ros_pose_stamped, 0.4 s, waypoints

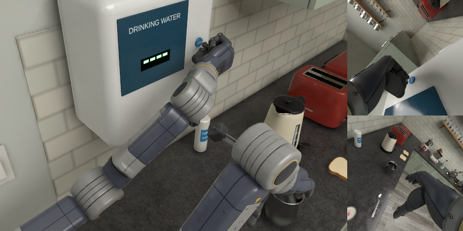R 575 -94 420, 0 0 -100, 100 0 0, 96, tips 15 -12 123, 21 106 124, 4 106 125, -13 107 122, -28 104 102. L 756 253 563, 43 90 12, -90 43 -3, 0, tips 21 -44 80, 18 -47 124, 6 -44 75, -10 -40 66, -22 -38 60. Camera 142 -247 932, 57 56 -60, 72 -69 4
right_pose: {position: {x: 0.5751, y: -0.0939, z: 0.4197}, orientation: {x: -0.707, y: -0.707, z: 0.001, w: 0.000}}
right_gripper: {position: 0.0960}
right_thumb: {thumb_x: 0.0149, thumb_y: -0.0120, thumb_z: 0.1231}
right_index: {index_x: 0.0211, index_y: 0.1056, index_z: 0.1242}
right_middle: {middle_x: 0.0039, middle_y: 0.1063, middle_z: 0.1253}
right_ring: {ring_x: -0.0126, ring_y: 0.1067, ring_z: 0.1216}
right_little: {little_x: -0.0281, little_y: 0.1044, little_z: 0.1022}
left_pose: {position: {x: 0.7564, y: 0.2528, z: 0.5631}, orientation: {x: -0.363, y: 0.556, z: 0.390, w: 0.638}}
left_gripper: {position: 0.0000}
left_thumb: {thumb_x: 0.0213, thumb_y: -0.0442, thumb_z: 0.0801}
left_index: {index_x: 0.0176, index_y: -0.0472, index_z: 0.1244}
left_middle: {middle_x: 0.0061, middle_y: -0.0438, middle_z: 0.0745}
left_ring: {ring_x: -0.0101, ring_y: -0.0401, ring_z: 0.0661}
left_little: {little_x: -0.0222, little_y: -0.0385, little_z: 0.0597}

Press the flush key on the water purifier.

right_pose: {position: {x: 0.5748, y: -0.0953, z: 0.4199}, orientation: {x: -0.707, y: -0.707, z: 0.001, w: 0.000}}
left_pose: {position: {x: 0.7563, y: 0.2728, z: 0.5633}, orientation: {x: -0.362, y: 0.555, z: 0.391, w: 0.639}}
left_thumb: {thumb_x: 0.0216, thumb_y: -0.0446, thumb_z: 0.0810}
left_index: {index_x: 0.0176, index_y: -0.0476, index_z: 0.1248}
left_middle: {middle_x: 0.0060, middle_y: -0.0435, middle_z: 0.0747}
left_ring: {ring_x: -0.0101, ring_y: -0.0400, ring_z: 0.0666}
left_little: {little_x: -0.0220, little_y: -0.0383, little_z: 0.0604}
